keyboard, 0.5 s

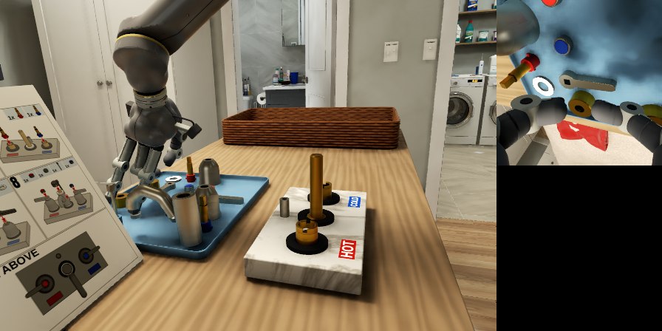R -201 212 738, -9 89 44, -48 35 -80, 23, tips 0 -24 158, 30 124 158, 0 22 161, -30 125 157. Base. Camera 1117, -1 28 96, 100 5 0

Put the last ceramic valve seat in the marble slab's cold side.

> a7 r12 w5 index 0 -3 3
